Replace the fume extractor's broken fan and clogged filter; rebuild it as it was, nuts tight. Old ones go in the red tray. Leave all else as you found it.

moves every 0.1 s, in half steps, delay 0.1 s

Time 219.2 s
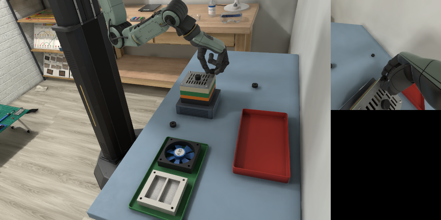C536 R533616467500600499600500497016t520539648i530575649m508573649r486552567e444589518

R502498499501422502500t500510497i499495498m500496498
R500498500501432502500t500501500i499500500m500499500
R500498500502462499500t501500500i500501500m500501500
R500500500500512500500t500500499i500501500
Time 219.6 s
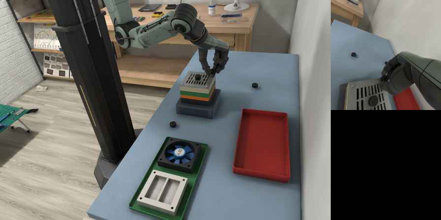C536 R533616467500600499585500552017t520538648i530576649m508573649r486552567e454585506

R499500503501552502500t500500499i500501500m500501500
R498500504500572500500i500501500m500501500
R499500503500580500500t501498500i500503500m500504500
R500500500500580500500i500502500
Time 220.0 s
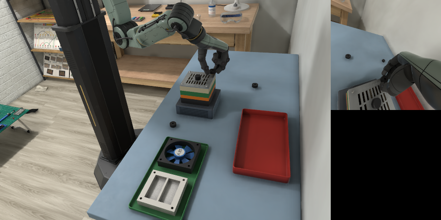C536 R533616467500600500597500526021t519536648i530577650m508576650r486552567e449587512

R500500500497574499500t500498500m500502499
R500500500497570499500t500498500m500502500r500498505
R501500502497570499500t500498501r500496508
R501500502497568499500i500501500m500501501r500497508
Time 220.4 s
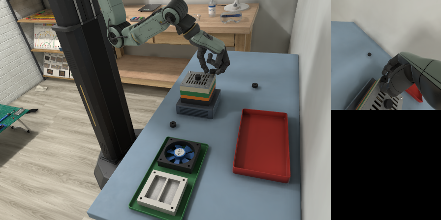C536 R533616467500600500595501470026t520534648i530579649m508579649r486551568e441590522

R500500500498566501500r500499507
R500498500500564500500
R503498501499566498500r500500503
R502498499497566499500t500501500i501501500m500499500
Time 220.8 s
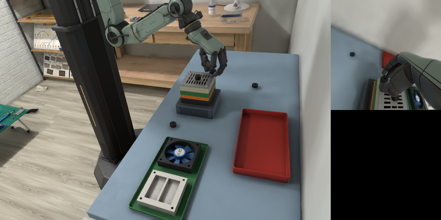C536 R533616467500600501569501428028t520532649i530580650m508580650r486548578e439590525

R500498500498568501500t500504500i501497500m500496500
R501500502499572503500t500505500m500495500
R503500501499570503500t499505500i500496500m500495500
R503500501498560501500i500496500
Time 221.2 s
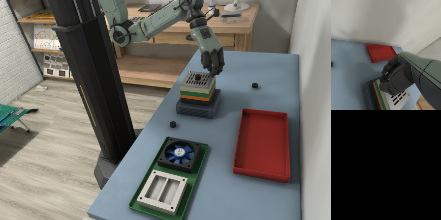C536 R533616467500600500523500403022t520536649i531578650m508577650r486548579e446589523

R502500499500532500500t500499500m501500500
R500500500501490502500t502511497i499496499m500494498r500500499
R500498500501456502500t503524492i498492497m499488495r500500496
R499500498500436500500t503528490i498489496m499487494
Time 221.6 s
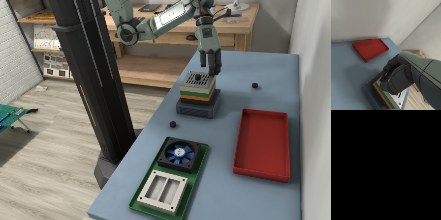C536 R534616467500600500501500400018t519538649i531574650m508575650r486548579e452588522

R499498498500428500500t502524492i498491497m500489495r500500496
R499498498500430500500t502522492r500500497
R499498498499432498500t501519493m500490496r500500497
R500498500501434497500t501518494i499493498m499491497r500501497
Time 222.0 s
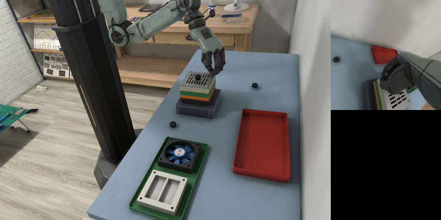C536 R533616467499600500550501413015t520539648i530574649m508573649r486548574e442590524

R500498500501436497500t500517495m499492497r500501497
R499498498499436498500t500516495i499494498r500501497
R499500498500434500500t500515495r500501497
R499498498500434500500t500514496m500493497r500501498
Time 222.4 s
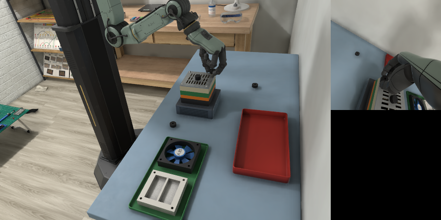C536 R533616467500600499585500448015t520539648i530574649m507573650r486550570e439590524

R501498497502432499500t499514496i499494498r500502498
R502500499502430499500
R500500500500426500500t499514496i500495499
R501498497501420502500
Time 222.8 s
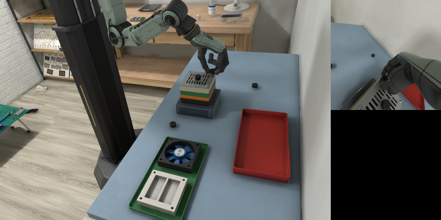C536 R533616467500600499600500497015t520539648i530574649m507573650r486552567e444589518

R502498499501422502500
R502500499501432502500t500513496m501494497
R500498500503450501500t499512497i499496499m500494498
R500498500503476501500t499511497i499497499
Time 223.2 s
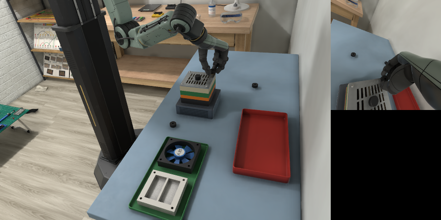C536 R533616467501600499586500551015t519539648i531574649m508573650r486552567e453586507

Rm500494498
Rt499509497i499498499m500495498
Rt499507498m500496498
R500500500499512503500t499504499i500499500m500498499
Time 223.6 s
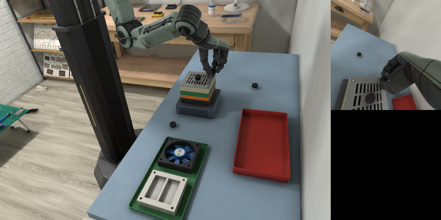C536 R533616467501600500580499560016t519539649i531574649m508574650r486552567e456584504

R500500500499534503500t500501500i500499500m500499500
R501500502500556500500t500499500i500501500m500500501
R498500501499572498500m500501500
R498500501499578498500t501500500i500501500
